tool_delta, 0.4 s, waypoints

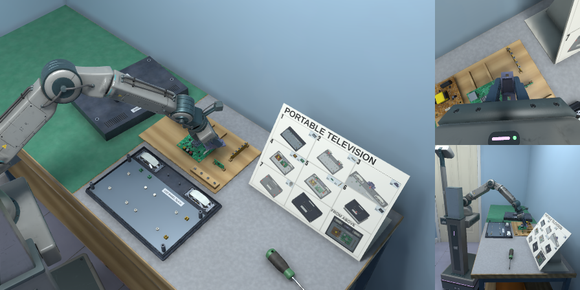R -12 1193 1077, 44 87 23, 40 4 -92, 29. Base. Camera 1286, -1 75 66, 100 1 0

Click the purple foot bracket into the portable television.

R405528444450502568471 B500500500
